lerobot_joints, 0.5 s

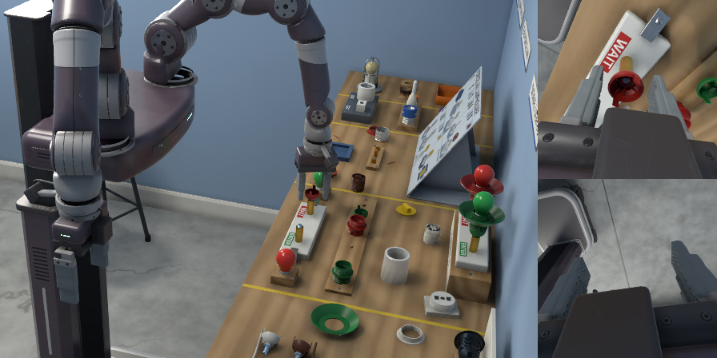R joints 69 16 26 104 0 35 -69, 189 -523 1067, 0 0 -100, 0 -100 0, 94. L joints 4 46 32 90 1 13 109, 429 211 878, 0 0 -100, 92 40 -1, 52. Torso joints 823. Base. Camera 690 -1415 1792, -20 86 -47, 97 25 5
{"right_j1.pos": 69.0, "right_j2.pos": 16.1, "right_j3.pos": 25.6, "right_j4.pos": 103.7, "right_j5.pos": 0.0, "right_j6.pos": 34.6, "right_j7.pos": -69.0, "right_grip.pos": 100, "left_j1.pos": 3.7, "left_j2.pos": 45.5, "left_j3.pos": 31.9, "left_j4.pos": 89.7, "left_j5.pos": 1.0, "left_j6.pos": 13.1, "left_j7.pos": 108.9, "left_grip.pos": 56, "t1.pos": 822.9, "forward.pos": 0.0, "left.pos": 0.0, "turn_left.pos": 0.0}

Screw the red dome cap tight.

{"right_j1.pos": 69.0, "right_j2.pos": 16.1, "right_j3.pos": 25.6, "right_j4.pos": 103.6, "right_j5.pos": -0.1, "right_j6.pos": 34.7, "right_j7.pos": -68.9, "right_grip.pos": 100, "left_j1.pos": 3.5, "left_j2.pos": 45.6, "left_j3.pos": 31.8, "left_j4.pos": 89.4, "left_j5.pos": 0.2, "left_j6.pos": 13.5, "left_j7.pos": 104.2, "left_grip.pos": 36, "t1.pos": 823.0, "forward.pos": 0.0, "left.pos": 0.2, "turn_left.pos": 0.0}
